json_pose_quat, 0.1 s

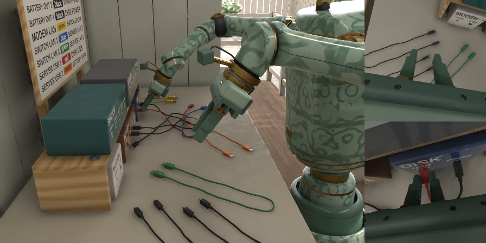R 655 -220 869, 56 2 -83, 0 -100 -2, 16. L 474 404 1042, 57 1 -82, 1 -100 -1, 30. Base. Camera 508 1023 1324, 0 -92 -39, -100 1 -2
{"right": {"position": [0.655, -0.220, 0.869], "rotation": [0.011, -0.956, 0.002, -0.292], "gripper": 0.016}, "left": {"position": [0.474, 0.404, 1.042], "rotation": [0.005, -0.954, -0.002, -0.300], "gripper": 0.030}, "base": [0.000, 0.000, 0.000]}

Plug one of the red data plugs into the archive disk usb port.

{"right": {"position": [0.666, -0.220, 0.869], "rotation": [0.011, -0.954, 0.001, -0.298], "gripper": 0.000}, "left": {"position": [0.475, 0.404, 1.042], "rotation": [0.005, -0.954, -0.001, -0.299]}}
